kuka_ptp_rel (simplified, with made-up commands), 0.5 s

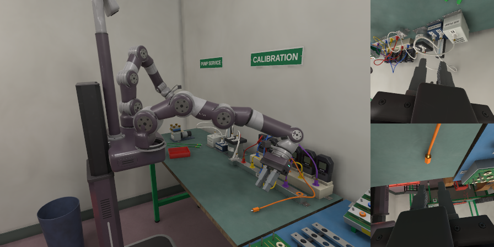R joints 31 66 31 18 156 -101 146, 388 -494 99, -68 -7 -73, 10 -99 -1, 23. L joints 33 0 25 121 -108 -47 -133, 416 231 264, 54 -48 -69, 67 74 0, 23. Torso joints 711. Base. Camera -150 -1024 533, 40 88 -25, 91 -42 -5

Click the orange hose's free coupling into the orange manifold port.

R: PTP_REL {A1 -0.40, A2 6.79, A3 -4.80, A4 -1.43, A5 0.28, A6 0.37, A7 0.56}
L: PTP_REL {A1 0.00, A2 0.25, A3 -0.51, A4 0.37, A5 0.11, A6 0.04, A7 -0.16}
